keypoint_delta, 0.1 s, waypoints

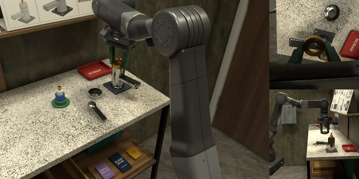R -22 500 912, 0 100 1, -87 0 50, 48. Base. Camera 1471, 4 56 83, 100 -8 0

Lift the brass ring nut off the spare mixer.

R501591440467501481533501517 B500500500
